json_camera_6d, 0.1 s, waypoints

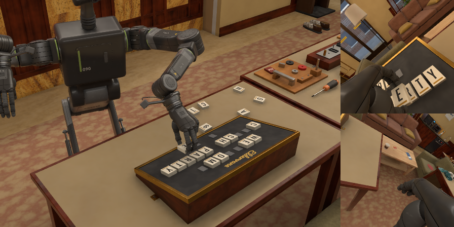R -570 -31 1456, 0 83 56, 22 54 -81, 96, tips 15 -12 123, 21 106 124, 4 106 125, -13 107 122, -28 104 102. L 52 114 1408, 12 90 42, -58 -28 76, 40, tips 15 -17 124, 24 -73 126, 7 -73 125, -10 -43 56, -22 -42 51. Base. Camera 996, 0 -83 -55
{"right": {"position": [-0.570, -0.031, 1.456], "rotation": [0.975, -0.121, 0.187, 0.222, 0.543, -0.810], "gripper": 0.096, "thumb": [0.015, -0.012, 0.123], "index": [0.021, 0.106, 0.124], "middle": [0.004, 0.106, 0.125], "ring": [-0.013, 0.107, 0.122], "little": [-0.028, 0.104, 0.102]}, "left": {"position": [0.052, 0.114, 1.408], "rotation": [-0.804, 0.342, -0.487, -0.582, -0.281, 0.763], "gripper": 0.040, "thumb": [0.015, -0.017, 0.124], "index": [0.024, -0.073, 0.126], "middle": [0.007, -0.073, 0.125], "ring": [-0.010, -0.043, 0.056], "little": [-0.022, -0.042, 0.051]}, "base": [0.000, 0.000, 0.000]}

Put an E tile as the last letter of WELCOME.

{"right": {"position": [-0.570, -0.030, 1.457], "rotation": [0.975, -0.122, 0.186, 0.222, 0.544, -0.809], "gripper": 0.096, "thumb": [0.015, -0.012, 0.123], "index": [0.021, 0.106, 0.124], "middle": [0.004, 0.106, 0.125], "ring": [-0.013, 0.107, 0.122], "little": [-0.028, 0.104, 0.102]}, "left": {"position": [0.095, 0.148, 1.356], "rotation": [-0.810, 0.337, -0.480, -0.574, -0.286, 0.767], "gripper": 0.026, "thumb": [0.017, -0.042, 0.119], "index": [0.022, -0.060, 0.123], "middle": [0.006, -0.061, 0.121], "ring": [-0.011, -0.043, 0.056], "little": [-0.021, -0.041, 0.052]}, "base": [0.001, 0.000, -0.001]}
